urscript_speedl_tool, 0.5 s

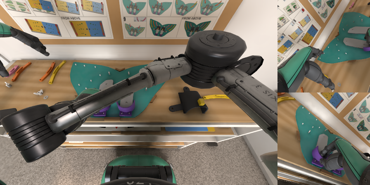R -152 340 168, 2 99 11, 11 -11 99, 0, tips 14 40 124, 24 53 126, 7 55 125, -10 43 56, -22 42 51. L -348 201 259, 0 100 0, -53 0 -85, 96, tips 15 12 123, 21 -106 124, 4 -106 125, -13 -107 122, -28 -104 102. Base. Head 0 43. Camera 392, 0 82 58, 100 0 0

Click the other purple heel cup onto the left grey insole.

speedl(in_tool([0.000, 0.000, 0.000, 0.00, 0.00, 0.00]), a=5) # right
rq_move(223) # right
set_thumb([-0.003, -0.053, 0.015]) # right
set_index([0.004, 0.036, 0.009]) # right
set_middle([0.002, 0.034, 0.009]) # right
set_ring([0.000, -0.001, 0.004]) # right
set_little([0.000, 0.000, 0.003]) # right
speedl(in_tool([0.000, 0.000, 0.000, 0.00, 0.00, 0.00]), a=5) # left
rq_move(0) # left
set_thumb([0.000, 0.000, 0.000]) # left
set_index([0.000, 0.000, 0.000]) # left
set_middle([0.000, 0.000, 0.000]) # left
set_ring([0.000, 0.000, 0.000]) # left
set_little([0.000, 0.000, 0.000]) # left
set_base([0.000, 0.000, 0.000])
set_head([0.00, 0.00])
